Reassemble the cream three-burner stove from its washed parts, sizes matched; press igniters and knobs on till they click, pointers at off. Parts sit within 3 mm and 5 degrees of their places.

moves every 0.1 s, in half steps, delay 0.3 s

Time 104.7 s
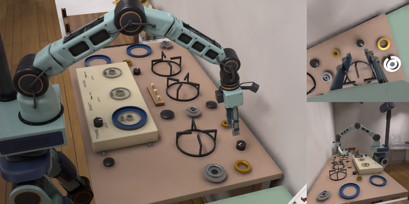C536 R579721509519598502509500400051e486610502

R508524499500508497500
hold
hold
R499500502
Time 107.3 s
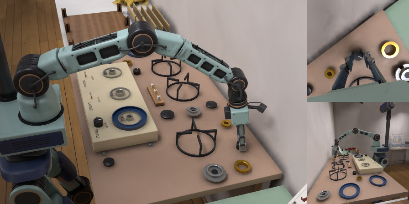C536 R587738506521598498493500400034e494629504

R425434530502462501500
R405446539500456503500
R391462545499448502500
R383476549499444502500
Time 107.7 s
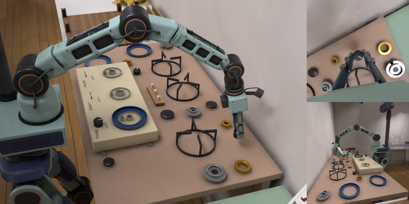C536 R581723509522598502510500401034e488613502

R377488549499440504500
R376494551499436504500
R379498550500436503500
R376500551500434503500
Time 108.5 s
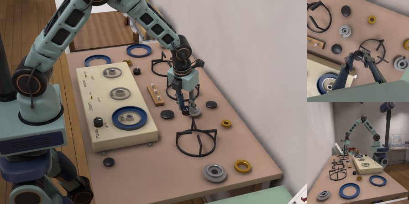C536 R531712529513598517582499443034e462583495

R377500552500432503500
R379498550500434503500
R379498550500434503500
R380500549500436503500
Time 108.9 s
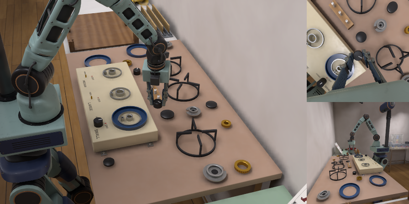C536 R504712540503598520600499492034e453577493

R377500549500438503500
R376500551500442503500
R377502552500446503500
R379504550500450503500
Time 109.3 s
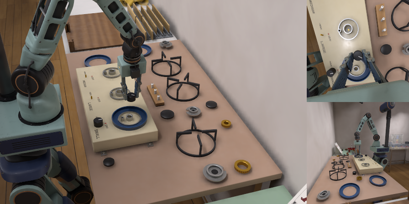C536 R478711550493598519592499540034e447574495

R390508547502458501500
R402514542502466501500
R432522528500476503500
R464526516500486503500
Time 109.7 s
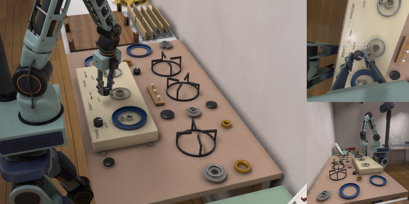C536 R451712561485598513567500574034e443573502

R488516508
R497504503
hold
hold
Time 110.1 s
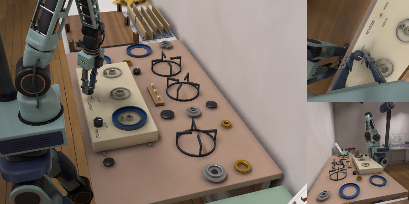C536 R435716567482598510551501586034e445575510

hold
R503502497
R507502495
R508502494
R508504494
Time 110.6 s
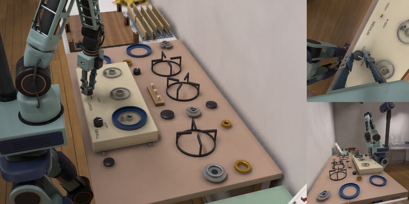C536 R435717568482598510551500586034e445575510

R508504494
R508504494
R507506495
R503508497
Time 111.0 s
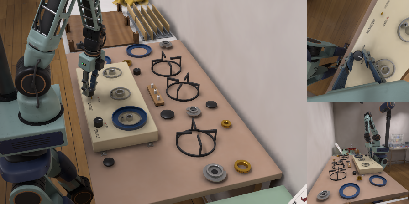C536 R436717566482598510552500586034e446575510

R501508498
R500508500
R500510500
R500510500
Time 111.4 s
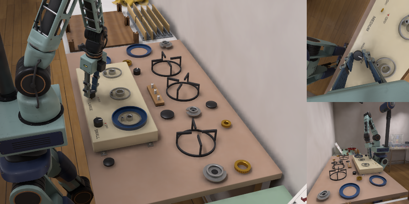C536 R437719565482598510552501586034e447576510

R502510501
R502510501
R500510500
R500510500
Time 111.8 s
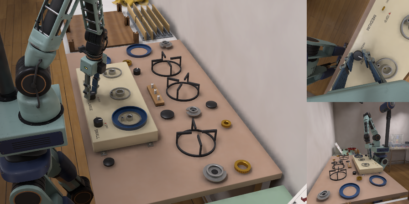C536 R437721565482598510552501586034e449577512

R500514500
R500518500
hold
R502502501
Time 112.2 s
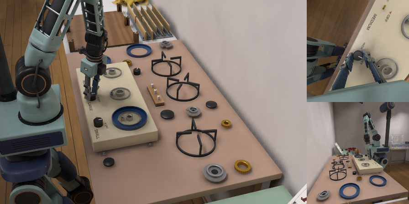C536 R437722565482598511551500586034e450578513

hold
hold
hold
hold
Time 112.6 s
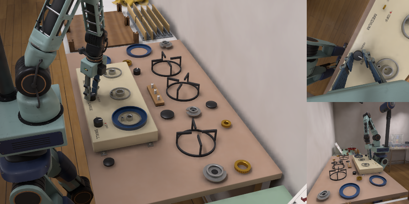C536 R437722565482598511551500586034e450578512

hold
R499500502
R499498502
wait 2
R499498502500500500514
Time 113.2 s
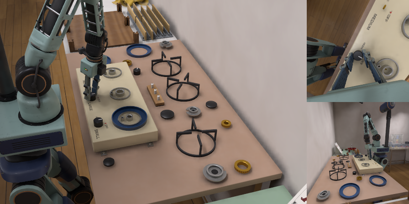C536 R437722565482598510551500586034e450578512

R499500502
hold
hold
hold
hold
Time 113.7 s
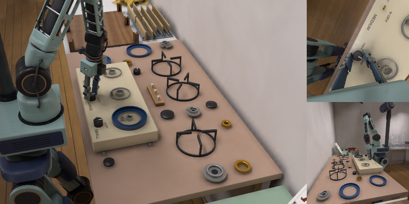C536 R437722565482598511551500586043e450578513

hold
R500476500
R503454503500500500504
R512452516500500497500
R522464538498496499500
R538476566497494497500
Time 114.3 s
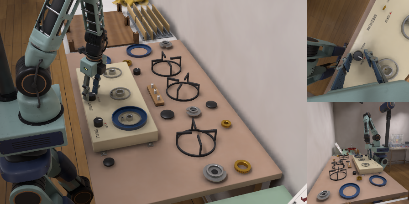C536 R437720566482598510551500586048e448577511

R552484586498492496500
R559494600497490495500
R565500608497488492500
R565504608497488492500
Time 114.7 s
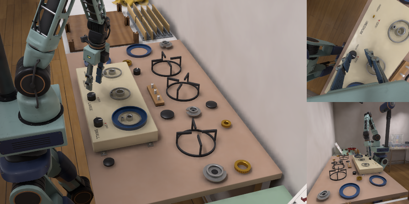C536 R442712574484598509549500587052e446576510

R564506609498488490500
R565508611498488490500
R567510609499488489500
R565516608501488490500
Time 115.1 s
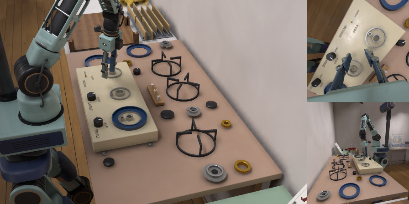C536 R456711596487599505542501591052e456586525

R562522605501488490500
R557530596499488492500
R551536587499490492500
R540544567501494493500
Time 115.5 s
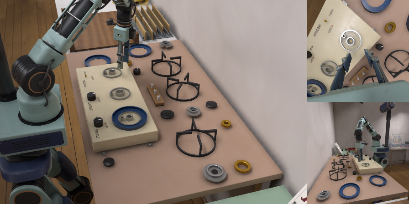C536 R470714620493600501533501594052e462602542

R527546545502496494500
R516546527504496495500
R508542515
R503524505
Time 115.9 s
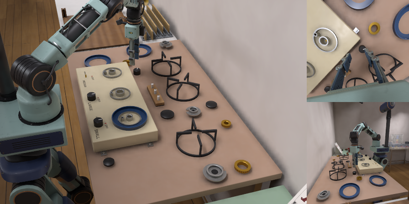C536 R481722638498600499526502596052e462622558

R502508501
hold
hold
R500510497
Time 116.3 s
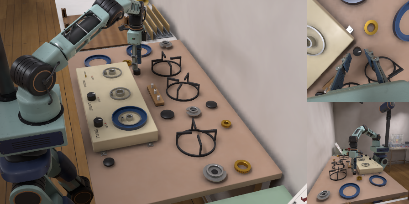C536 R483730642500600500525500597052e462629562

R498522496
R500528497
R500526500
R500524500
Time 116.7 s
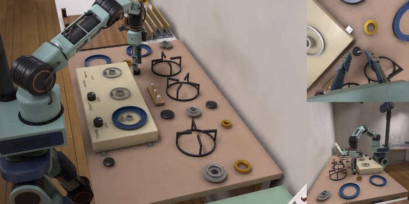C536 R483731642500600501525499597052e462629561

R500518500
R502510501
hold
hold
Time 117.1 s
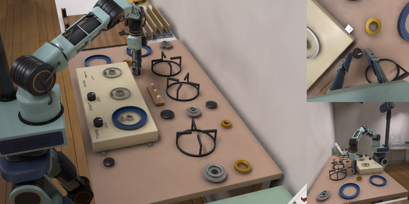C536 R483737641500600500525500597052e462632562

R498500499500500500460
R498500499500500500460
R501500498500500500460
R503498500500500500460
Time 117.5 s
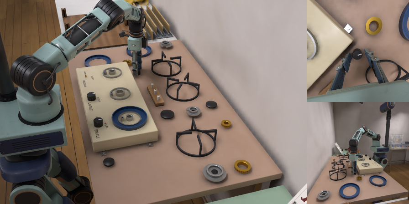C536 R483738641500600500525500597052e462633562

R502500501500500500465
R499500502
hold
hold
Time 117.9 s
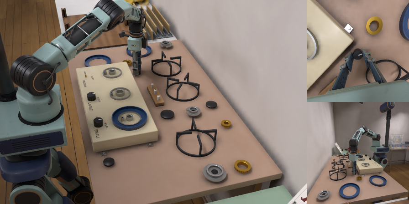C536 R483738641500600500525500597035e462633562

hold
R498470499500506500500
R495438496500514500500
R488422492500520500500
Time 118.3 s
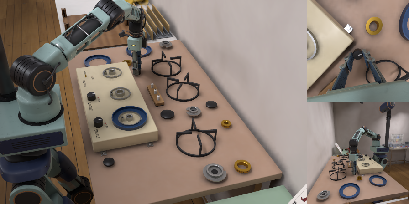C536 R483738641500600500525500597034e462633562

R480428490499524502500
R472434486499528502500
R461440481499530502500
R450448475500532500500
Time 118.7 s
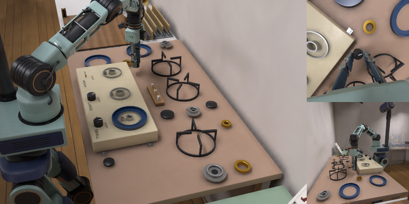C536 R481725640500600501536499593034e461625560

R442460473498534499500
R431472469499536502500
R424480465499538502500
R414490459499544502500
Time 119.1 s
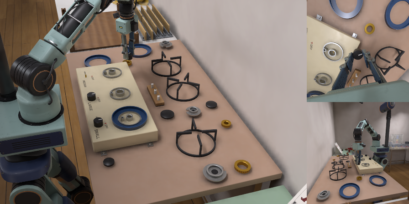C536 R472713636501600501557499582034e457611555

R406498455499548502500
R395506450499552502500
R387512446499554502500
R392516450500546500500
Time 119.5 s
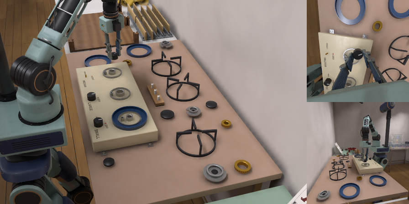C536 R454709628501600501580499561034e448598550

R408520456499536502500
R439526470499524502500
R465530485499514502500
R488520495
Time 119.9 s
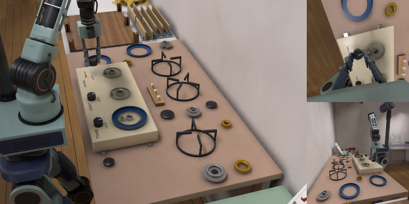C536 R431712617501600501596499528034e435588547

R498506499
hold
hold
hold
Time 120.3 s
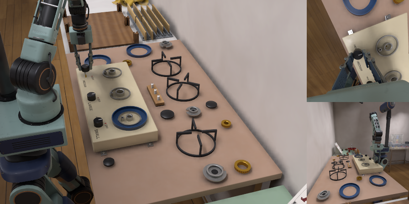C536 R424717613501600500598499519034e430587548

R500502497
R501502493
R502502489500502500500
R502502489
R501504490
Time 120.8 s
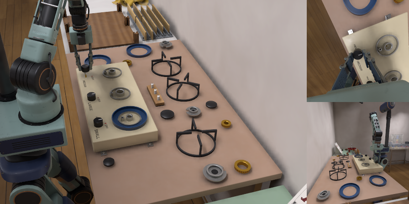C536 R424717613500600500598500520034e430587548

R501504490
R501502490500502500500
R501502490
R501504490
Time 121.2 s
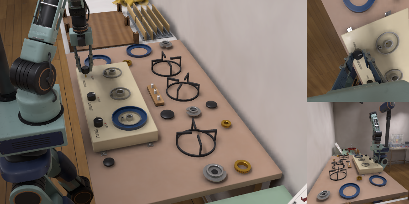C536 R425718611500600500598500519034e430586547

R501508493
R501510496
R500510497
R500510500
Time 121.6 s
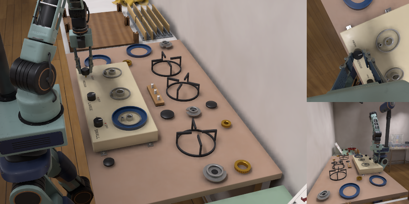C536 R425718608500600500598500518034e430586546

R500510500
R500512500
R500512500
R502512501
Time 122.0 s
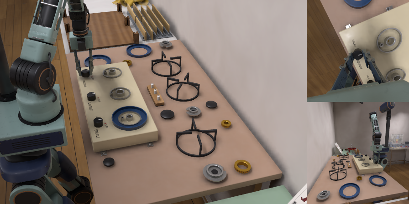C536 R425721608500600500598500518034e431586547

R502510501
R502514501
R502518501
hold
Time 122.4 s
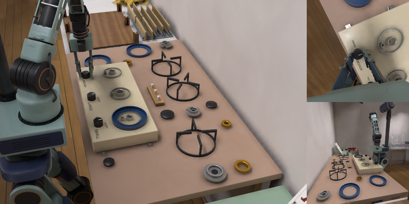C536 R425722608500600500598500518034e431587548

R502518501
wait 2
R502506501
R502498501
R502496501
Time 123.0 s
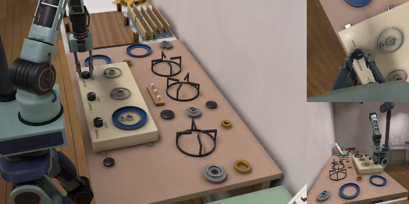C536 R425723608500600500598500518034e431588548

hold
hold
R502498501500500500513
R502500501
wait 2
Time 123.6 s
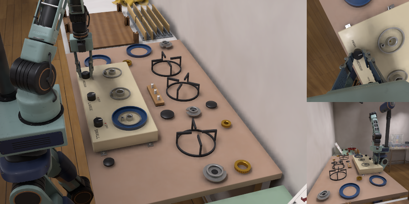C536 R425723608500600500598500518034e431587548

hold
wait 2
R498478499
R497458503500500500470
R495458517
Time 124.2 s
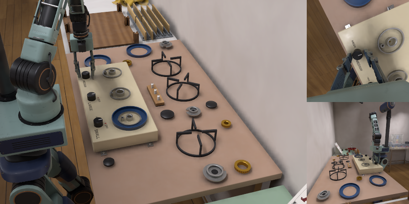C536 R425723608500600500598500518047e431588548

R493474539500498500500
R486492570500496500500
R482502596500496500500
R479510612500496500500
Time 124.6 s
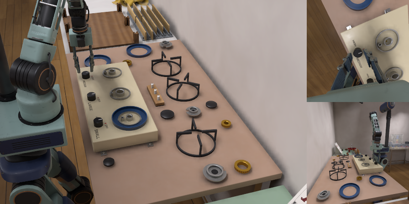C536 R425716609500600500598500518041e430585545

R478514616500494500500
R478520613502494501500
R479524609503494500500
R483530595503494500500
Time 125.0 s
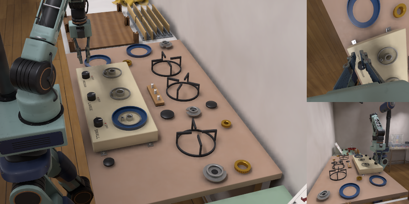C536 R421716629500600500598500521017e429595557

R485534580503494500500
R488540562
R492542546503498500500
R495542530
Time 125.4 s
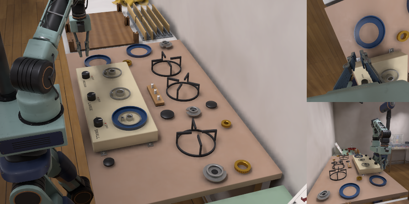C536 R417721652500600499597500525017e426615572

R498540514503498500500
R500524506
hold
hold
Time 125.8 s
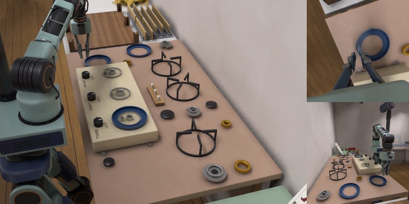C536 R414730662500600499596500527017e422631579

hold
hold
R500514497
R500526494
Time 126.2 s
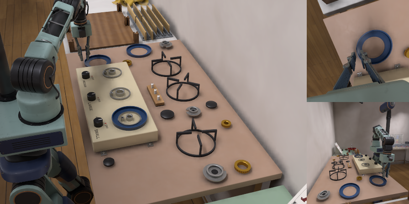C536 R414733663500600500596500528017e421633580

R501530496
R500524500
R500514500
hold
